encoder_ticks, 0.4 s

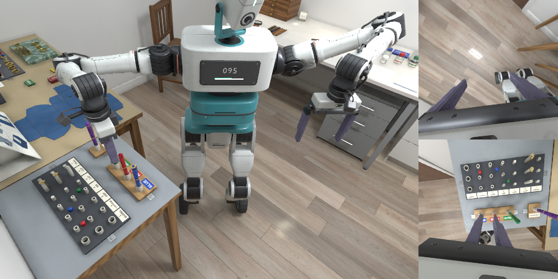R joints 83 80 -65 116 -83 106 -83, 363 -386 201, 1 1 -100, -86 -50 -1, 29. L joints -17 120 34 126 121 -84 48, 327 295 242, 0 0 -100, 0 -100 0, 128. Torso joints 345. Base. Camera 919 -120 831, -70 6 -71, 4 100 4
2998,2962,1305,3373,1109,3257,1101,29,1854,3408,2435,3485,3423,1090,2593,128,345,0,0,2048

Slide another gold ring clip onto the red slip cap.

2952,3088,1303,3272,1077,3219,872,29,1854,3408,2435,3485,3423,1090,2594,128,345,0,0,2048
